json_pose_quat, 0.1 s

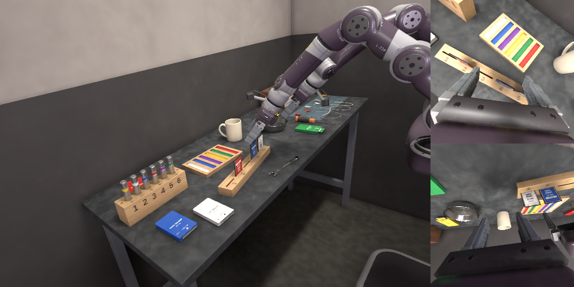R 561 117 168, 60 12 -79, -19 98 0, 59. L 608 316 134, 51 31 -80, 52 -86 0, 94. Base. Camera 37 1048 531, 66 -63 -41, -72 -68 -12
{"right": {"position": [0.561, 0.117, 0.168], "rotation": [0.323, -0.091, 0.942, 0.033], "gripper": 0.059}, "left": {"position": [0.608, 0.316, 0.134], "rotation": [0.084, -0.915, -0.255, -0.301], "gripper": 0.094}, "base": [0.000, 0.000, 0.000]}

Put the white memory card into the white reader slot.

{"left": {"position": [0.609, 0.316, 0.134]}, "base": [-0.004, 0.050, 0.001]}
